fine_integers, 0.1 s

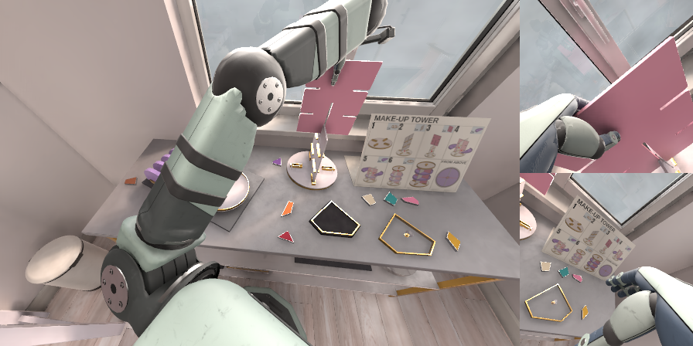R 463 -249 387, 0 0 -100, 100 0 0, 81, tips 13 -10 103, 18 89 104, 3 90 105, -11 90 102. L 680 165 403, 14 -15 -98, -86 -51 -5, 1, tips 14 -38 102, 19 -50 103, 3 -52 106, -11 -53 103. Base. Head 34 50. Camera 118 42 623, 53 36 -77, 56 -83 0
46339,-24933,38732,-22201,-22191,8,8060,1255,-1035,10329,1774,8898,10428,332,8962,10528,-1054,8989,10218,67954,16505,40321,26573,-15236,3103,63,1365,-3816,10236,1930,-5040,10334,340,-5238,10560,-1057,-5325,10255,0,0,0,5981,8722

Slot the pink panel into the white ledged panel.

46319,-24919,38751,-22212,-22201,21,8060,1251,-1032,10330,1776,8896,10428,329,8961,10529,-1056,8987,10219,67844,16425,37190,26566,-15227,3126,0,1562,-5259,9506,1777,-4234,10036,342,-5154,10514,-1052,-5242,10233,-2,-18,-1,5981,8722
